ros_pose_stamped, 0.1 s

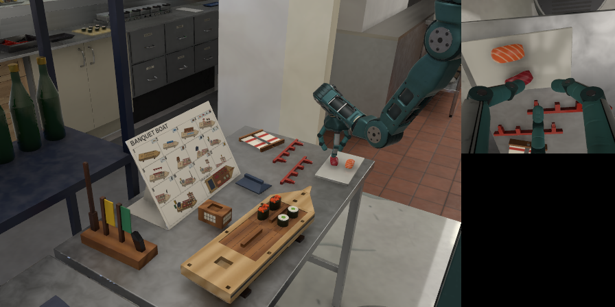R 409 -233 96, 1 -3 -100, 56 83 -2, 47, tips 0 -32 152, 28 16 153, -27 16 153. Base. Camera -26 1218 831, 46 -76 -46, -85 -53 2
pose: {position: {x: 0.4088, y: -0.2333, z: 0.0958}, orientation: {x: 0.294, y: 0.956, z: -0.012, w: 0.009}}
gripper: {position: 0.0469}
thumb: {thumb_x: 0.0000, thumb_y: -0.0317, thumb_z: 0.1523}
index: {index_x: 0.0276, index_y: 0.0159, index_z: 0.1530}
middle: {middle_x: -0.0274, middle_y: 0.0158, middle_z: 0.1526}
base: {forward: 0.0000, left: 0.0000, turn_left: 0.000}

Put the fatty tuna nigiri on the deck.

pose: {position: {x: 0.4053, y: -0.2591, z: 0.0847}, orientation: {x: 0.327, y: 0.944, z: -0.027, w: 0.026}}
gripper: {position: 0.0465}
thumb: {thumb_x: 0.0000, thumb_y: -0.0314, thumb_z: 0.1523}
index: {index_x: 0.0278, index_y: 0.0159, index_z: 0.1529}
middle: {middle_x: -0.0273, middle_y: 0.0156, middle_z: 0.1526}
base: {forward: -0.0001, left: 0.0000, turn_left: 0.000}
